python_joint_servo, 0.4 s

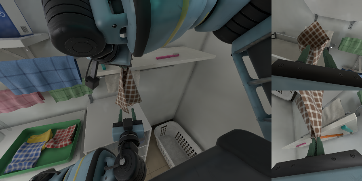R joints 150 15 -100 106 82 -107 116, 475 -97 1277, 66 -45 -60, 56 83 1, 3. L joints 63 3 -82 122 -35 -96 64, 423 -85 1071, 97 -21 -10, 22 98 2, 44. Torso joints 472. Base. Head -20 37. Camera 151 -30 1406, 75 -27 -60, -34 -94 0
right.servo_j([2.613, 0.256, -1.748, 1.858, 1.438, -1.869, 2.016])
right.gripper.move(0.003)
left.servo_j([1.100, 0.055, -1.429, 2.123, -0.608, -1.676, 1.124])
left.gripper.move(0.044)
torso.move(0.472)
base.move(0.000, 0.000, 0.000)
head.move(-0.350, 0.650)

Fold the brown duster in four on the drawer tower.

right.servo_j([2.612, 0.255, -1.749, 1.857, 1.438, -1.869, 2.017])
right.gripper.move(0.000)
left.servo_j([1.109, 0.054, -1.439, 2.122, -0.605, -1.688, 1.135])
left.gripper.move(0.003)
